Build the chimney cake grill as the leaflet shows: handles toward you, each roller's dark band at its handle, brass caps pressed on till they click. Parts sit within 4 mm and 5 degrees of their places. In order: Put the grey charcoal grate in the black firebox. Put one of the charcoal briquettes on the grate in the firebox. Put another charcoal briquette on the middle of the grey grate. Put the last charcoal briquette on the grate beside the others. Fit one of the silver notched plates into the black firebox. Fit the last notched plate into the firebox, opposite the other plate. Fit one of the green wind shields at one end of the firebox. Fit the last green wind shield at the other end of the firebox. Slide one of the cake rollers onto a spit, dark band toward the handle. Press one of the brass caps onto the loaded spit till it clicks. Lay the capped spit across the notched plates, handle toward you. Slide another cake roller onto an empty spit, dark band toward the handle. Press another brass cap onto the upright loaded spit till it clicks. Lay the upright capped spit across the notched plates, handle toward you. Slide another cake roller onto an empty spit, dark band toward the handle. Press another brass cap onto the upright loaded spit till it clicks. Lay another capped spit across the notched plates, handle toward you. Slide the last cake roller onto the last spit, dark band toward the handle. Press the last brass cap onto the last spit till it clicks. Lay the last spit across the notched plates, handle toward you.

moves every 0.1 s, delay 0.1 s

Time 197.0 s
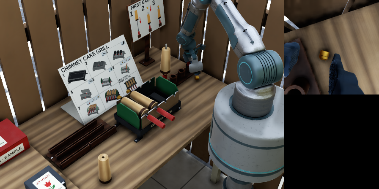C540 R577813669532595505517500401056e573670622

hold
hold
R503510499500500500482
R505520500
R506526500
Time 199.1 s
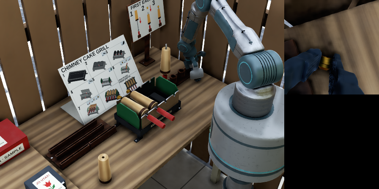C540 R579825671532595506518500402020e574680625

R500485499501500500500
R497473497503502503500
R492466494505504508500
R489464492507505512500
R487469491508506515500
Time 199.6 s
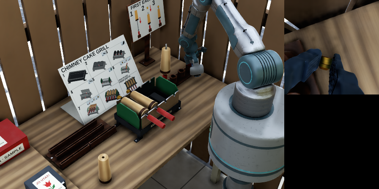C540 R577813670525596511514507401020e576665621

R486473490508506516500
R486475490507506516500
R485475490507507516500
R485476490506507516500
R485477488506507516500
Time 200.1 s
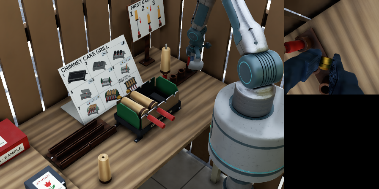C540 R569800666502597522499522403020e581650614

R485477488506506516500
R484477486505506516500
R483478486504506517500
R483477487504506517500
R484477487504506517500
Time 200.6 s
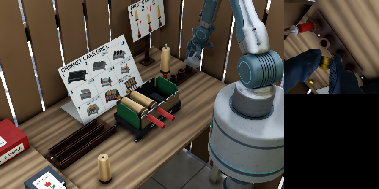C540 R561786661477591534480529407020e585639607

R484476487503506518500
R484476488503506518500
R484475489503506518500
R485475489502505518500
R485475489502505518500
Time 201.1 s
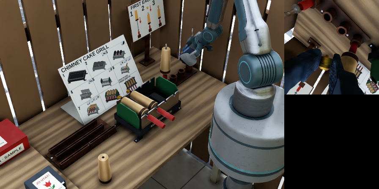C540 R552773655455578544460526412020e588632601

R484475490502505518500
R483475491502504518500
R483475492502503518500
R482474495502502518500
R481475496501502519500
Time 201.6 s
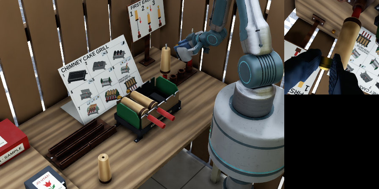C540 R543760650437559551446513417020e589629598

R479475498502501518500
R476473499503499516500
R479478500503498512500
R486489500503498506500
R493498500
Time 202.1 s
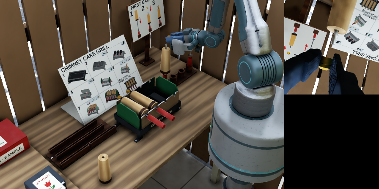C540 R531746650423536553443500418020e587630598

R498501499501500501500
hold
hold
hold
R501508499500500499500
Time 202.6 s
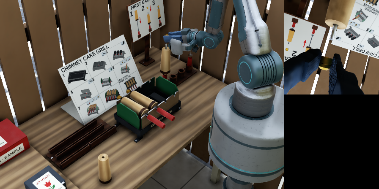C540 R529745650422534553444500417020e586631599

R500516499499500498500
R500519500499500498500
R500517499499500498500
R501513499
R501510499
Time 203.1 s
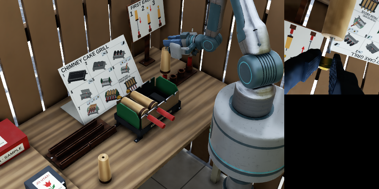C540 R529752651423536552444500417020e584636603

hold
hold
hold
hold
R500504499
R499508499
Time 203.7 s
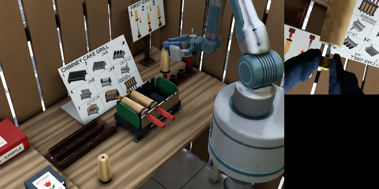C540 R529755651423537552444500417020e583638605

R499509500
R500509499
R500509499
hold
R501507498498500498500
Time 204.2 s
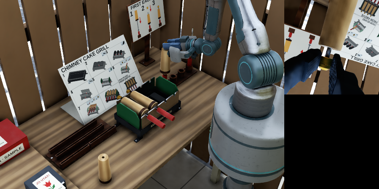C540 R529756651423535553444501417020e582640607

R501505498
R502502498
R502499498
R501496498
R501492498
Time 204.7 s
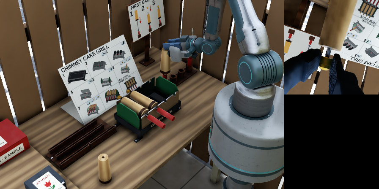C540 R529756651423537552444500417020e583639606

hold
R501497499
hold
hold
hold
